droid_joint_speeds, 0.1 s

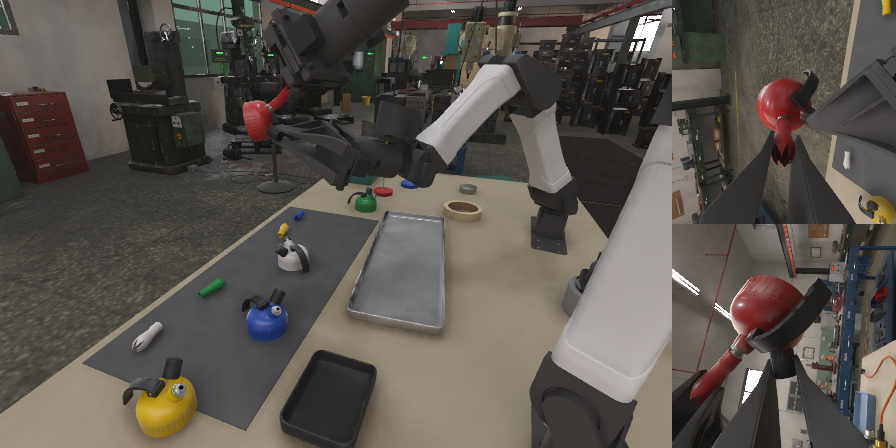R joints 47 34 100 -58 80 -100, 497 147 262, 53 81 24, 30 8 -95, 17. L joints 22 -3 82 47 108 98, 473 148 326, 82 1 -57, -57 9 -82, 17. Camera 178 583 363, 41 -81 -43, -89 -46 1

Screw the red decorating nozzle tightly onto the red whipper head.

[0.00, 0.00, 0.00, 0.00, 0.01, 0.00, 0.90, 0.03, 0.39, -0.72, 0.40, 0.00, -1.96, 0.80]
